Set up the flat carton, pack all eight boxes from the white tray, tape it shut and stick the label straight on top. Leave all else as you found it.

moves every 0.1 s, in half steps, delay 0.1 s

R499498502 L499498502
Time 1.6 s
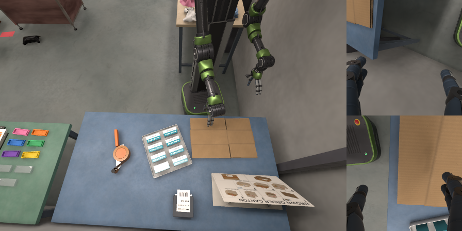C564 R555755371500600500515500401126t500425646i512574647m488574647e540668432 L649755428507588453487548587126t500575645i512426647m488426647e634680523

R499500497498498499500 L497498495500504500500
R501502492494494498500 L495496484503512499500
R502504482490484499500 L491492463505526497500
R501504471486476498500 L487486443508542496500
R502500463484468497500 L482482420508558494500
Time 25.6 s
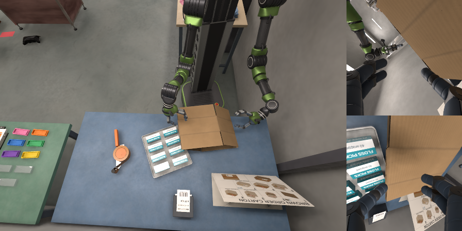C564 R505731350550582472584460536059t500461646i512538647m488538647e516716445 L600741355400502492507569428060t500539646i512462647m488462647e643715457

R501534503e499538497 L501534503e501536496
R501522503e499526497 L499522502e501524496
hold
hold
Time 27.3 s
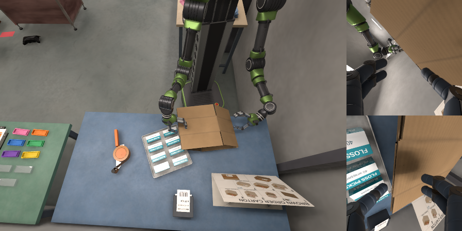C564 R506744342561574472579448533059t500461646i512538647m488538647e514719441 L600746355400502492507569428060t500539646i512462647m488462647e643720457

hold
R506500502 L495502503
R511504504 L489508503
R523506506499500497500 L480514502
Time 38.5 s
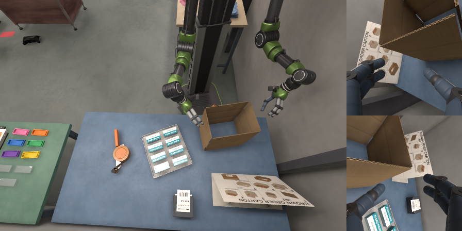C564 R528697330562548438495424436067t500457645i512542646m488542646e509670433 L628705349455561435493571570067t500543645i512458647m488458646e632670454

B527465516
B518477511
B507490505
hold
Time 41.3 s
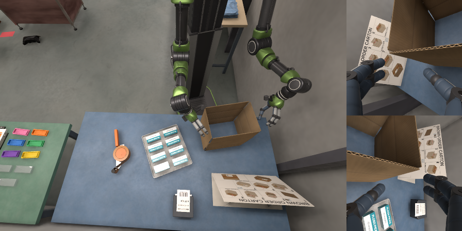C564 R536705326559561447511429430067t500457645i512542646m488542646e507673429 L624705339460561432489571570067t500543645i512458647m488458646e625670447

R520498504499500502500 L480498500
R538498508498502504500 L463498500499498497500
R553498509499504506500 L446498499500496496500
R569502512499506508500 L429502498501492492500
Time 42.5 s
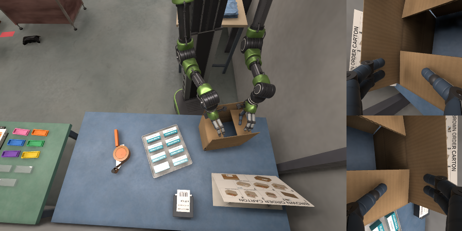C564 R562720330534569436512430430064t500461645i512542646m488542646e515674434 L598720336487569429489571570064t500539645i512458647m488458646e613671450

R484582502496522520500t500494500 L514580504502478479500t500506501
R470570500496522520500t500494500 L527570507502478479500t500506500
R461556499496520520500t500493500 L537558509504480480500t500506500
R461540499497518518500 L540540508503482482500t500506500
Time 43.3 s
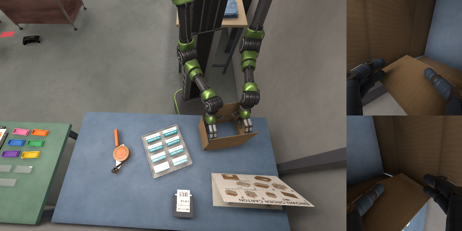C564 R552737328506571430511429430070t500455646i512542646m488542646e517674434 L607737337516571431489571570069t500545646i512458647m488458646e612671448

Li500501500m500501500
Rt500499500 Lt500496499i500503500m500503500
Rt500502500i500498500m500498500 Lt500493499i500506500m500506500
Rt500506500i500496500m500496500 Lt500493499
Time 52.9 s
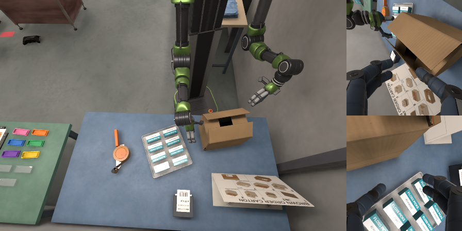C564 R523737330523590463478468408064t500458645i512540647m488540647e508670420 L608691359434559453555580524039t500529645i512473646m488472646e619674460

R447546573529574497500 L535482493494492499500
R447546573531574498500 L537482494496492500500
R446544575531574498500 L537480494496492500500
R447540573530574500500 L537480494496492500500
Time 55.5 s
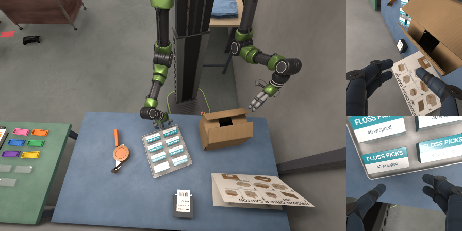C564 R470756352499600499403499476064t500458645i512540647m488540647e472675427 L595683345440555442552582525039t500529645i512473646m488472646e591674447

B507435500
B507433499
B507432499
B507433499
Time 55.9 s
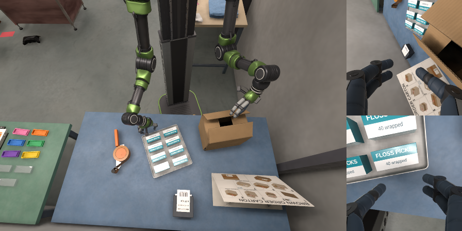C564 R444756343499600499403499476064t500458645i512540647m488540647e445675418 L568683336440555442552582525039t500529645i512473646m488472646e564674437

B507435499
B506437499
B506440500
B506445500
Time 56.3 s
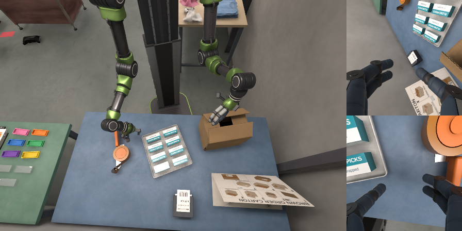C564 R418756334499600499403499476064t500458645i512540647m488540647e420675409 L542683327440555442552582524039t500529645i512473646m488472646e539674429

B505451500
B504457499
B504464499
B503471500
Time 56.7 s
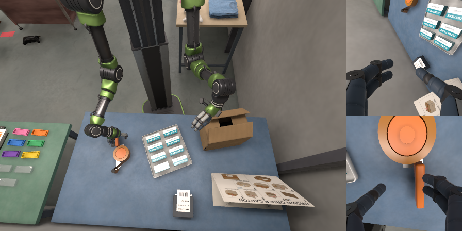C564 R398756327500600499403499476064t500458645i512540647m488540647e402675403 L522683320440556442552582524039t500529645i512473646m488472646e521674422

B502479500
B501488500
hold
hold
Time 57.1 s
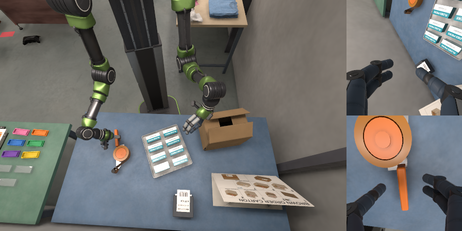C564 R391756325500600499403499476064t500458645i512540647m488540647e397675401 L515683317440556442552582524039t500529645i512473646m488472646e516674420

R505504504t500502500i500498500m500498500
R503512503500502500500t500510500i500490500m500490500
R500526504t500512500i500488500m500488500
R501538507501504498500t500512500i500488500m500488500
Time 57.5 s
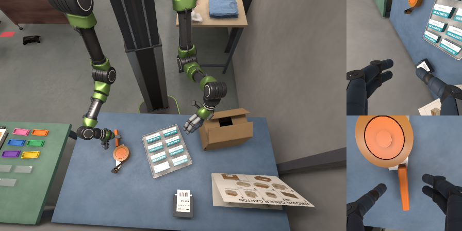C564 R392757325499600499403499477054t500464645i512535647m488535647e397675401 L516683318440555442552582524039t500529645i512473646m488472646e516674420

R503550508501504498500t500512500i500487500m500488500
R505554509500506500500t500512500i500487500m500488500
R505552509t500512500i500487500m500488500
R505546509t500512500i500488500m500488500
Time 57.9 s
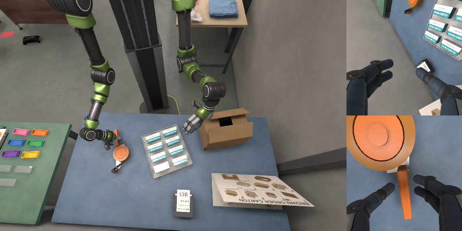C564 R392766326500600500402500480025t500479645i512520647m488521647e396675399 L516683318440555442552582524039t500529645i512473646m488472646e516674420

R502534505t500505498i500495498m500496498
R500524504t500512495i500489495m500490496
R501516503t500519490i500483492m500484493
Rt500520490i500482492m500483493
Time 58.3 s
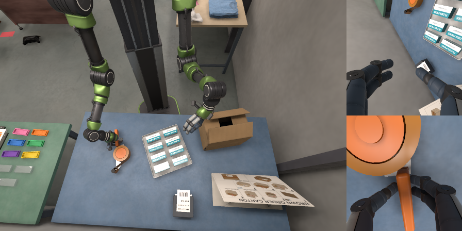C564 R393771327499600500402499480017t500483645i512517646m488517646e396674397 L516683318440555442552582524039t500529645i512473646m488472646e516674420

Rt500521490i500481492m500482493
Rt500520491i500481493
R500508504
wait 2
R500508504501502498500
R501508503
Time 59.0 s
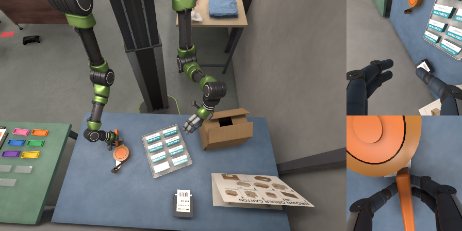C564 R393771327499600499402499480016t500484644i512516646m488517646e396674397 L516683318440555442552582524039t500529645i512473646m488472646e516674420

R506506502502504494500
R510502502504508491500
R520496500505516483500
R529488497507524473500
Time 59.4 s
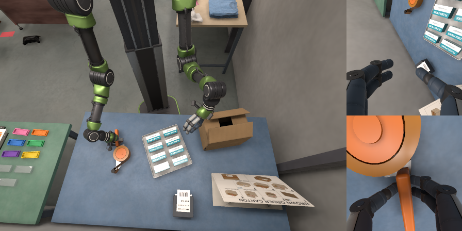C564 R394771327502600501401502483016t500484644i512516646m488517646e395674396 L516683318440555442552582524039t500529645i512473646m488472646e516674420

R537480494510530465500
R539470490510536461500
R540464488511538459500
R538462488511540457500
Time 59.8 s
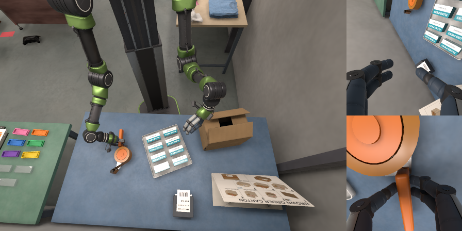C564 R400768325522597504402522502016t500483645i512516646m488516646e394673394 L516683317440555442552582524039t500529645i512473646m488472646e516674420

R535460484511540457500
R531458478511540457500
R528458475511540457500
R524456473510540456500
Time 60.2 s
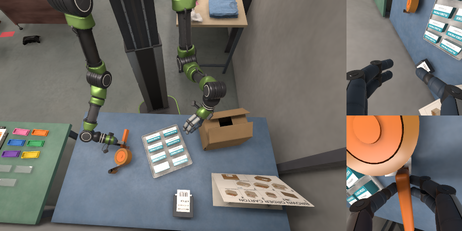C564 R407761322547588503414544527016t500483645i512516646m488516646e392673393 L516683318440555442552582524039t500529645i512473646m488472646e516674420

R520456474510540456500
R516456472510540456500
R512456470511540457500
R509456469511540457500
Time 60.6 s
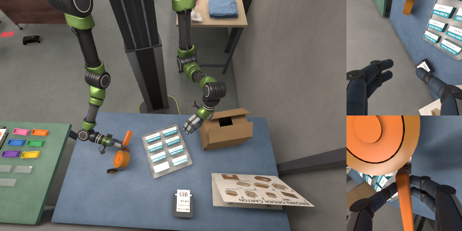C564 R411754316567574494437561549016t500483645i512516646m488516646e390673392 L516683318440555442552582524039t500529645i512473646m488472646e516674420

R502458468511540457500
R498458469510540456500
R494460467510540456500
R490460468511540459500
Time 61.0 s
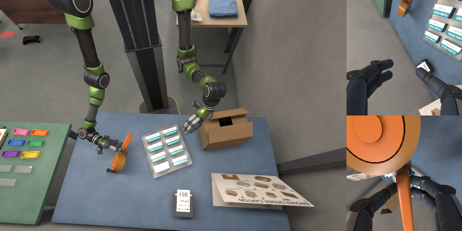C564 R412746310581555481468569565016t500483645i512516646m488516646e389672393 L516683318440555442552582524039t500529645i512473646m488472646e516674420

R485462468511540459500
R481464468511540459500
R478468469510540456500
R474470469511540457500
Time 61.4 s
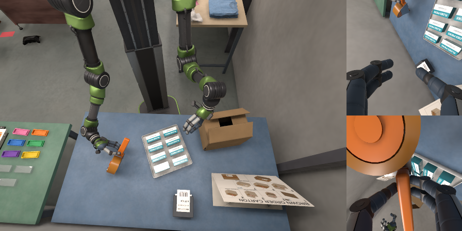C564 R409739303586536464502567574016t500483645i512516646m488516646e390673394 L516683318440555442552582524039t500529645i512473646m488472646e516674420

R471470471511538459500
R472468473509536463500
R474462478508532466500
R480458485506524474500
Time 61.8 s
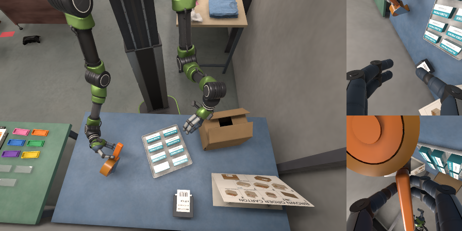C564 R404734297583518447535558574016t500483645i512516646m488516646e391674397 L516683318440555442552582524039t500529645i512473646m488472646e516674420

R486456492505516483500
R493460497501510492500t500521490i500481492m500485494
R498466499
R499476502
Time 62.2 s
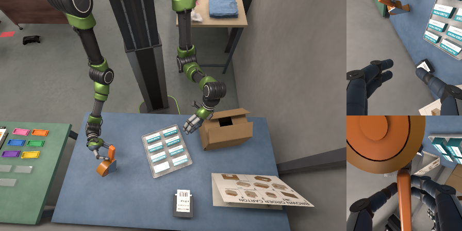C564 R402727295579512440547551572016t500483644i512517647m488516646e395675403 L516683318440555442552582524039t500529645i512473646m488472646e516674420

hold
R501494503
hold
hold
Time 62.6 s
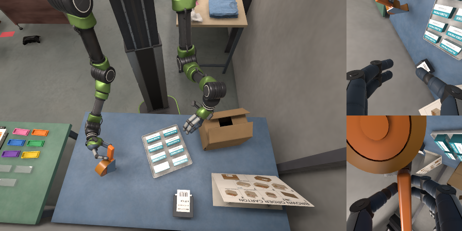C564 R402726295579512439548551572016t500484644i512517647m488516646e395675404 L516683318440555442552582524039t500529645i512473646m488472646e516674420

R497494501493500506500 L497496501498502499500t500505500i500495500m500495500
R492488499488500514500 L493492497496504498500t500513500i500486500m500487500
R484480496479502528500 L486488492494508498500t500520500i500479500m500480500
R479474493472502540500 L480484485493512497500
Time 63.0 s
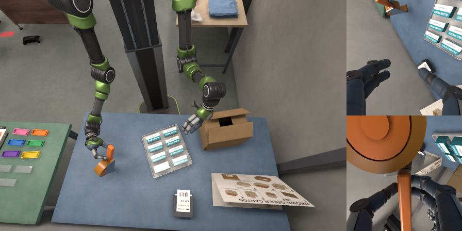C564 R401724294577514438544558569016t500484644i512517647m488516646e395675404 L515682317439555443553582522062t500541646i512461647m488461647e516673420

R475466492465504553500 L474478480492518494500i500490500
R470462489459504561500 L469476476490520494500
R467458491456504564500t500520491i500479491m500484494 L467472475488522493500
R465456490455502566500 L465472475487522495500
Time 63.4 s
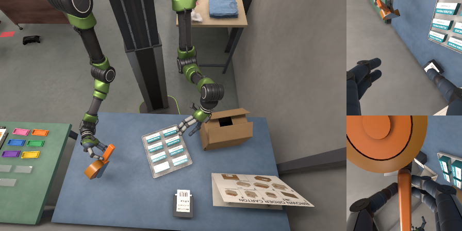C564 R395719292569525432521583552016t500484644i512517647m488516646e395675405 L510679312435554447558581511081t500550645i512451647m488452646e516672415

R465456490454502568500 L464472476487522495500
R465456490454504568500 L465472475487520495500
R465456490454504568500 L464472476488520493500
R465456490456504568500 L465470475486522492500
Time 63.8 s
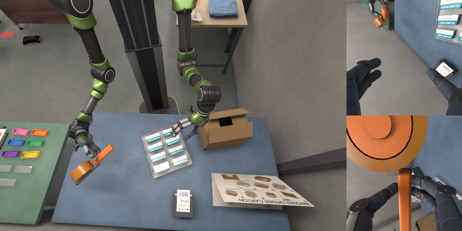C564 R389712290557531423486595528016t500484644i512517647m488516646e394675405 L503674308430553451562579498081t500550645i512451647m488452646e515671410

R467458491458502569500 L465470475486522492500
R465460490460502570500 L465470475485522494500
R465460490464500571500 L464472476487520495500
R463460489465500572500 L464470476485520494500
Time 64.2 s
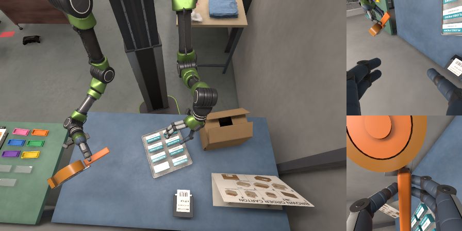C564 R382706287542532415448585507016t500484644i512517647m488516646e394675405 L497669303427552457564575483081t500550645i512451647m488452646e515669405

R463462489467500573500 L464470476486520492500
R463464489469500574500 L464470476486522492500
R463464489473498575500 L464470476486522492500
R462466488475498576500 L466470477485522494500
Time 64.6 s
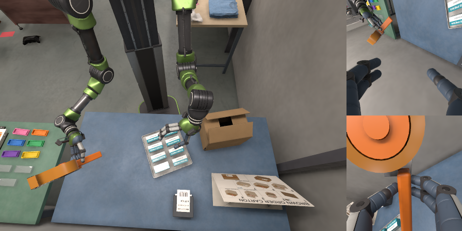C564 R376700284528532409417555493016t500484644i512517647m488516646e393675404 L490664298424553462564570469081t500550645i512451647m488452646e513666399

R461466490476498577500 L464470478485520494500
R459466489478498578500 L464470476485520494500
R458464491478498578500 L464470478486520492500
R456464490479498576500 L465470479486520492500
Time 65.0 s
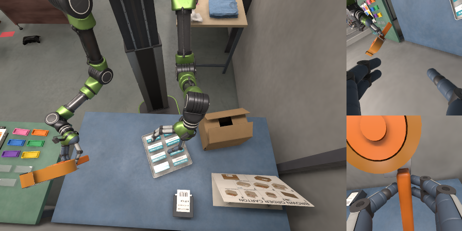C564 R368695282515529405401510487016t500484644i512516647m488517646e392675403 L483659293422553468562564455081t500550645i512451647m488452646e512663394

R456464490481498577500 L465470479485520494500
R456462490481498577500 L465470479485520494500
R458462491483496577500 L464470478485520494500
R458460491483496577500 L465470479486520492500
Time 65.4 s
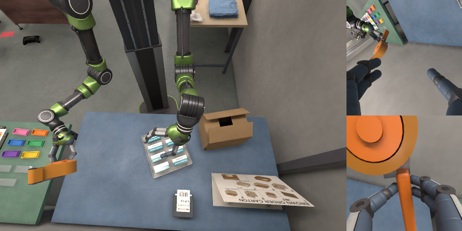C564 R360689279505522403408463487016t500483644i512516647m488517646e391675402 L477654289420554473558557442081t500550645i512451647m488452646e510660388

R456460492485496576500 L464470478486520492500
R456458492485496576500 L464468478485520494500
R455458494487496577500 L465470479485518494500
R455456494487496577500 L465470479485518494500
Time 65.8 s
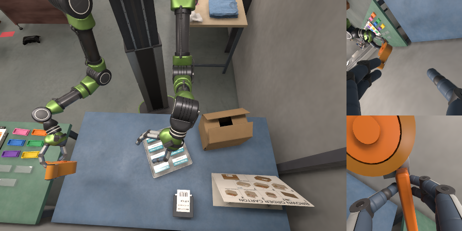C564 R351682277499514401436424490016t500483644i512515647m488517646e390674401 L470649285420556478553549431081t500550645i512451647m488452646e507655383

R455454494490496576500 L465470481486520492500
R455452494490496576500 L465468481485520494500
R457450495492496577500 L465468481483520493500
R457450495492496577500 L465470481483518493500
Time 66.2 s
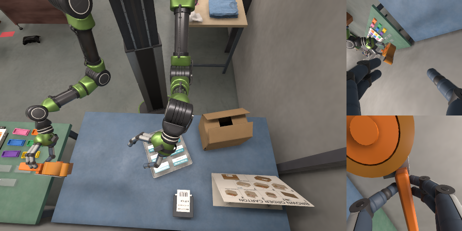C564 R343675276498506400478403494016t500483644i512515647m488517646e389674400 L464645281420558483546541421081t500550645i512451647m488452646e505651378

R456448497494496578500 L465468481483518493500
R458450497494498576500 L465470481485518494500
R461452499495498569500 L468472484487516495500
R468456498495498559500 L473476487487514495500
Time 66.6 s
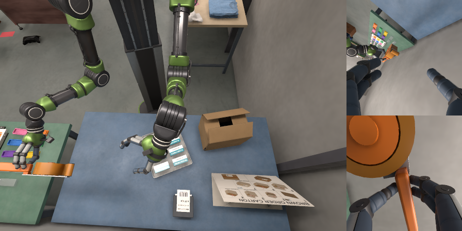C564 R335667274499502400525403498016t500483644i512515646m488517646e388674398 L457640277421560487538531413081t500550645i512451647m488452646e502646373

R477466499497498544500 L482482492491510496500
R484476502498500532500 L489486495493508497500
R492484503 L494490500
R498490504 L499494502
